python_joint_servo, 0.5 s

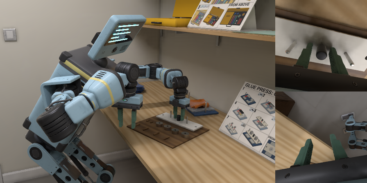R joints 131 74 -68 129 -68 111 -25, 362 -334 201, -1 -1 -100, -100 8 1, 40. L joints 121 38 -89 98 -92 90 -65, 541 180 43, 1 0 -100, 81 -58 0, 38. Torso joints 309. Base. Camera 591 -1255 613, -19 94 -28, 98 20 0
right.servo_j([2.293, 1.288, -1.192, 2.256, -1.195, 1.942, -0.444])
right.gripper.move(0.040)
left.servo_j([2.117, 0.658, -1.555, 1.713, -1.611, 1.568, -1.137])
left.gripper.move(0.038)
torso.move(0.309)
base.move(0.000, 0.000, 0.000)

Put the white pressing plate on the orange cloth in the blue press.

right.servo_j([2.298, 1.286, -1.189, 2.254, -1.190, 1.946, -0.442])
left.servo_j([2.139, 0.659, -1.560, 1.713, -1.593, 1.573, -1.136])
left.gripper.move(0.000)
torso.move(0.307)
